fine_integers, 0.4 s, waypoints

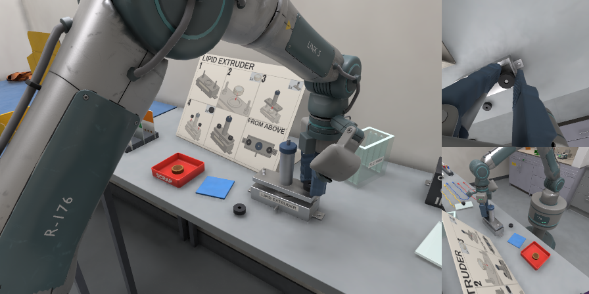R 560 -304 75, 0 0 -100, -88 -48 0, 28. Camera -7 -267 473, 84 26 -47, 28 -96 -4
56044,-30391,7461,26977,-16080,-16,2833

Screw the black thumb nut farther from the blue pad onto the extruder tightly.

55291,-29038,7513,16996,-26458,13,2219
